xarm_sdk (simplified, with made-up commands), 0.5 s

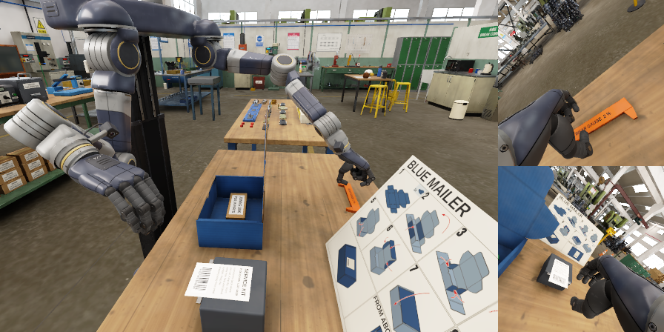R 377 -441 993, 32 0 -95, 94 13 32, 35, tips 15 22 124, 21 72 125, 5 72 125, -13 72 122, -27 74 109. L 691 157 843, 0 -1 -100, -96 -29 1, 25, tips 16 -20 107, 16 -75 108, 6 -44 74, -10 -40 66, -22 -39 60. Base. Camera 702 -684 1262, -40 82 -41, 90 44 0
right.set_servo_cartesian([376.6, -441.4, 993.3, 161.2, 2.3, 97.3])
right.set_gripper_position(309)
right.move_thumb(14.8, 22.0, 123.8)
right.move_index(21.2, 71.5, 125.5)
right.move_middle(4.5, 72.2, 125.3)
right.move_ring(-12.6, 72.4, 121.7)
right.move_little(-27.3, 74.4, 109.5)
left.set_servo_cartesian([691.5, 156.9, 843.3, 179.6, -0.3, -73.4])
left.set_gripper_position(217)
left.move_thumb(16.3, -19.7, 106.6)
left.move_index(16.4, -74.6, 107.7)
left.move_middle(6.1, -43.9, 74.2)
left.move_ring(-9.7, -40.2, 66.2)
left.move_little(-21.6, -38.8, 60.0)
base.move(0.0, 0.0, 0.0)

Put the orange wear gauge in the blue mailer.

right.set_servo_cartesian([376.9, -441.5, 993.1, 161.2, 2.3, 97.3])
right.set_gripper_position(307)
right.move_thumb(14.9, 21.9, 123.8)
right.move_middle(4.6, 73.1, 125.3)
right.move_ring(-12.5, 73.1, 121.7)
right.move_little(-27.3, 74.2, 109.5)
left.set_servo_cartesian([691.4, 150.1, 802.8, 179.6, -0.3, -73.4])
left.set_gripper_position(215)
left.move_thumb(16.3, -19.5, 106.7)
left.move_index(16.2, -74.5, 107.8)
left.move_middle(6.1, -43.9, 73.5)
left.move_little(-21.4, -38.9, 60.1)
base.move(-0.1, -0.1, 0.0)
